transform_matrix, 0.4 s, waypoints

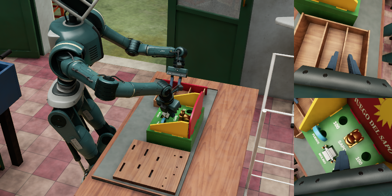R 531 -213 925, 22 30 -93, 81 -58 1, 0. L 538 99 873, -14 -52 -84, -97 25 0, 30. Base. Camera 523 -1678 2034, -7 82 -57, 100 8 0
right matrix: 0.536 0.815 0.223 0.531 0.756 -0.580 0.304 -0.213 0.377 0.006 -0.926 0.925; gripper: 0.000
left matrix: -0.211 -0.968 -0.137 0.538 -0.817 0.252 -0.519 0.099 0.537 0.003 -0.844 0.873; gripper: 0.030
base: 0.000 0.000 0.000

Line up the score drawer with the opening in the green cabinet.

right matrix: 0.535 0.814 0.223 0.531 0.755 -0.580 0.304 -0.214 0.378 0.006 -0.926 0.925; gripper: 0.001
left matrix: -0.210 -0.968 -0.138 0.537 -0.812 0.251 -0.527 0.096 0.544 0.001 -0.839 0.852
